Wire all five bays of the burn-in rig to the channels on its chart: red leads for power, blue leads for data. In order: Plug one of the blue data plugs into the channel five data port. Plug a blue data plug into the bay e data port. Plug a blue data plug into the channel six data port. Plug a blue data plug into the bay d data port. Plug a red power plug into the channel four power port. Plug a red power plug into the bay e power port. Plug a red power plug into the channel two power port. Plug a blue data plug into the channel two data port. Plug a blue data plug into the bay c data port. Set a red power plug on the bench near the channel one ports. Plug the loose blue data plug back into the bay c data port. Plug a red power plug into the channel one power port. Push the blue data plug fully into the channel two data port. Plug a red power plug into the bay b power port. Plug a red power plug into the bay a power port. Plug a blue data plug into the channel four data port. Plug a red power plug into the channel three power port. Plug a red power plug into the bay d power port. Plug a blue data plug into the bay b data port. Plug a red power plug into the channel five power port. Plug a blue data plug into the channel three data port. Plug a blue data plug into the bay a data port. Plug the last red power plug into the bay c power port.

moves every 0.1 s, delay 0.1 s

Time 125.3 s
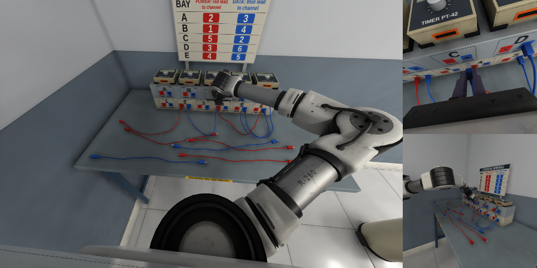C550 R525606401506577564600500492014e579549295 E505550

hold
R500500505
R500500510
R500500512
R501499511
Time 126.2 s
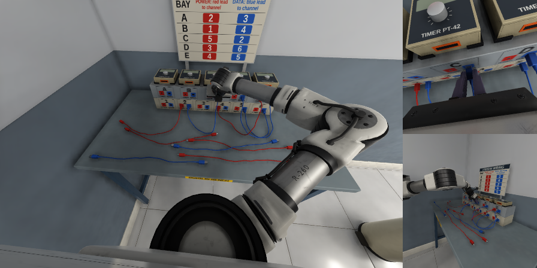C550 R526606407506577563600500492014e577550299 E505550

hold
R500501506
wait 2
R500501502
R500501499
hold
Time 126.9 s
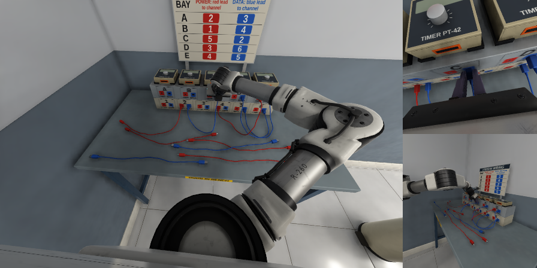C550 R526606408506577563600500491014e577551300 E505550

R499501499
hold
hold
R499501499500500500514
hold
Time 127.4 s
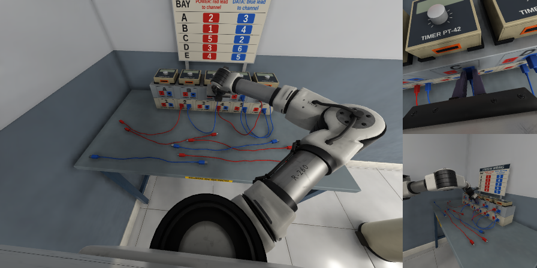C550 R526606408506577564600500491014e577551299 E505550

hold
R500500499
hold
hold
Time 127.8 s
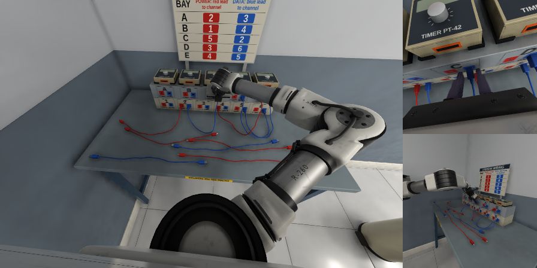C550 R525606408506577564600500491028e577551299 E505550

R500495498500501500500
R500486495500503500500
R499479492500507500500
R499478489500511500500
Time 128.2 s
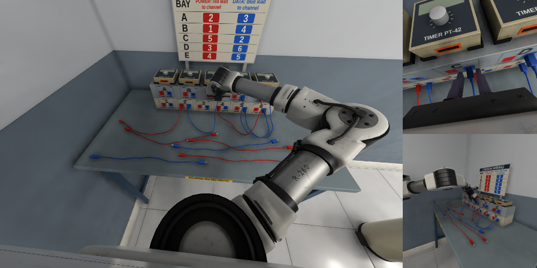C550 R525603407507577564599500490028e577549299 E505550

R498482488500515500500e495493504
R498488487500518500500e494499508
R498496483500519500500e492497509
R497504478499519500500e493499509
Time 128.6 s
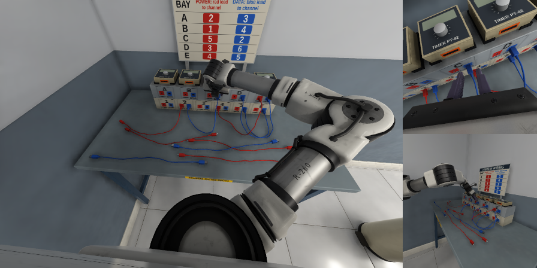C550 R525596402519576561595500470028e575546300 E505550

R497510472499519500500e496508510
R496515469500519500500e497511510
R496519466500520500500e495508510
R496521463500520500500
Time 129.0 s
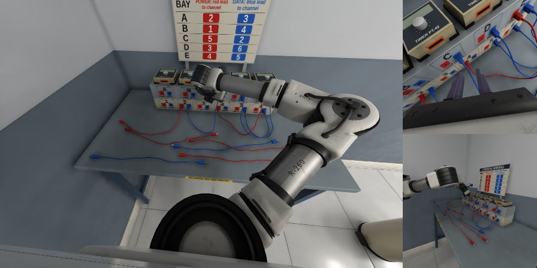C550 R524599391535577554584500445028e573548303 E505550

R495523463499519500500e491498510
R495524466499519500500e489496511
R496524469499519500500
R497524473499519500500
